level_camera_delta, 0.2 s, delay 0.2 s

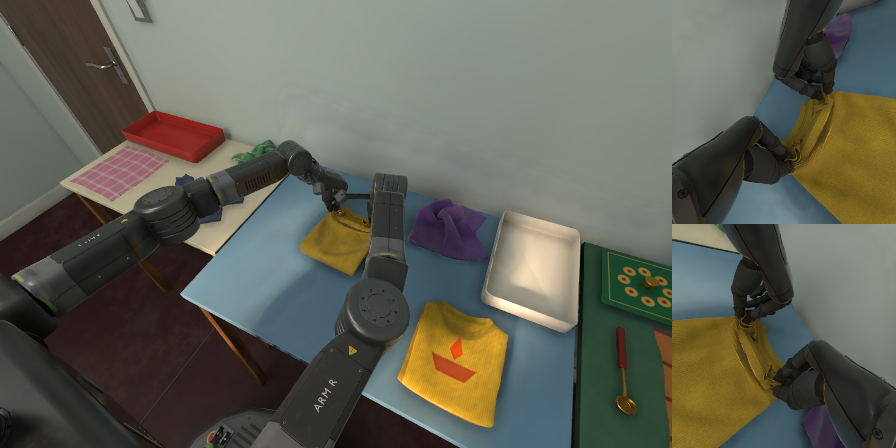R 71 667 596, 0 100 -8, -2 8 100, 0, tips 16 37 125, 23 51 126, 4 52 127, -13 47 122, -28 49 109. L -42 668 663, -8 100 -3, -89 -8 -46, 0, tips 13 -37 125, 19 -51 126, 4 -51 126, -13 -47 122, -27 -49 109. Base. Camera 725, -4 74 67, 100 5 0

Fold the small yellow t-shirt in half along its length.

R500500499t502524491i497487494m501492496r500499500l500501500 L499499498499500500500t505475490i500514495m500506497r500499500l499500500 B500500500
